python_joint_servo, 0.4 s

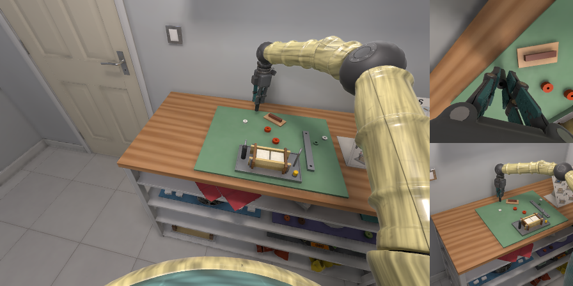R joints 107 14 44 48 -49 -72 -88, 1014 -179 104, 1 -1 -100, -94 -34 0, 16. Torso joints 648. Base. Camera 133 5 640, 71 3 -70, 5 -100 0
arm.servo_j([1.859, 0.239, 0.763, 0.843, -0.851, -1.262, -1.543])
arm.gripper.move(0.016)
torso.move(0.648)
base.move(0.000, 0.000, 0.000)

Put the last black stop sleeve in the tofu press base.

arm.servo_j([2.057, 0.409, 0.712, 1.269, -0.902, -1.162, -1.396])
arm.gripper.move(0.000)
